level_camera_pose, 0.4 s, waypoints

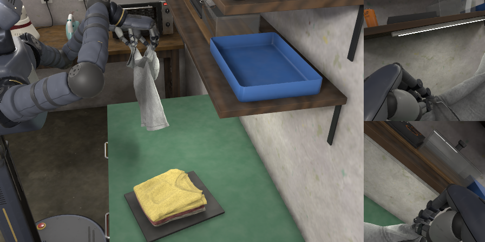R -114 517 1233, 30 95 6, 93 -31 22, 0, tips 15 37 125, 21 49 125, 7 49 126, -13 47 122, -28 49 109. L -226 643 1532, 41 74 -54, -88 48 -1, 0, tips 15 -41 124, 23 -51 126, 2 -46 125, -13 -47 122, -28 -48 109. Base. Camera 1856, -1 56 83, 100 2 0
R471629558530595506593469522000t500500500i500500500m500500500r500500500l500500500 L444661633541574446412548499000t500500500i500500500m500500500r500500500l500500500 B500500500

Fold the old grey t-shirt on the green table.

R472637554530595506593469522000t504532484i498482491m498490494r500499500 L444644635537570439408537486000t504470484i495520491m502507495r500499500
